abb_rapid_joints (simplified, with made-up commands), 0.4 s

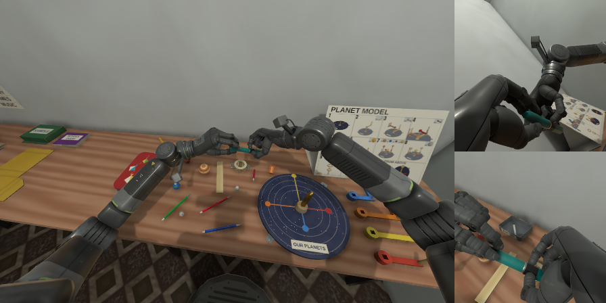R joints 71 34 -59 101 70 -57 51, 533 -3 168, -17 57 -81, 94 33 3, 4, tips 15 33 108, 18 58 108, 7 45 63, -10 43 56, -21 42 51. L joints 38 34 -29 98 -47 43 99, 511 49 201, 30 -86 -42, -5 43 -90, 8, tips 15 -33 124, 24 -58 125, 6 -55 125, -10 -42 59, -21 -40 53. Torso joints 215. Head 9 38. Camera 138 13 554, 70 12 -70, 15 -99 -2
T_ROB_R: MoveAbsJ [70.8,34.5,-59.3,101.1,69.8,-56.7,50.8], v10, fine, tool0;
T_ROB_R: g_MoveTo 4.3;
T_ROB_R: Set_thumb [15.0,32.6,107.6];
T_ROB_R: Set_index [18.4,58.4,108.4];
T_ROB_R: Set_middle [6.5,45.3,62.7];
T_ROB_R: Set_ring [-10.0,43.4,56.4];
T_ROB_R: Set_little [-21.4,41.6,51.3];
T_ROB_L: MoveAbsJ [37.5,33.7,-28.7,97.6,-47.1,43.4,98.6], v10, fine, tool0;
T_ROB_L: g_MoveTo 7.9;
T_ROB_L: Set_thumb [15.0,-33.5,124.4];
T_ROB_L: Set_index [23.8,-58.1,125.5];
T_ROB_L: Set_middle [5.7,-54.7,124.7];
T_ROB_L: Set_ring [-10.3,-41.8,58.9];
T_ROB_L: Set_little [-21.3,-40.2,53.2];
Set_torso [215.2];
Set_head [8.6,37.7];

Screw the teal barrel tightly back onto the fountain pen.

T_ROB_R: MoveAbsJ [70.8,34.6,-59.2,101.3,69.9,-56.7,50.7], v10, fine, tool0;
T_ROB_R: g_MoveTo 0.0;
T_ROB_R: Set_thumb [17.0,56.3,93.1];
T_ROB_R: Set_index [23.4,35.3,88.2];
T_ROB_R: Set_middle [6.5,45.4,62.7];
T_ROB_R: Set_ring [-10.1,43.5,56.0];
T_ROB_R: Set_little [-21.0,41.7,51.4];
T_ROB_L: MoveAbsJ [53.3,28.0,-30.8,81.7,-52.7,79.5,61.0], v200, fine, tool0;
T_ROB_L: g_MoveTo 0.0;
T_ROB_L: Set_thumb [14.4,-38.4,123.1];
T_ROB_L: Set_index [23.1,-54.7,124.5];
T_ROB_L: Set_middle [6.7,-53.7,124.7];
T_ROB_L: Set_ring [-10.5,-42.1,58.9];
T_ROB_L: Set_little [-20.4,-40.2,53.7];
